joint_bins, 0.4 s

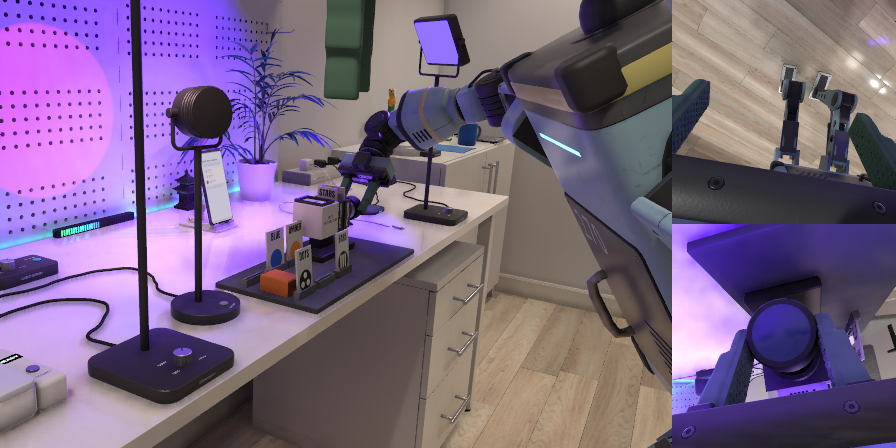R joints -29 98 33 55 155 -82 69, 432 -627 84, 28 64 -71, -92 40 1, 48. L joints 161 50 -88 115 -53 107 -109, 377 220 369, 0 0 -100, 0 -100 0, 110. Torso joints 332. Base. Camera 340 666 380, 9 -96 -25, -99 -11 5

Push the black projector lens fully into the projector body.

130 127 128 132 126 130 131 89 128 128 128 128 128 128 128 255 128 128 128 128
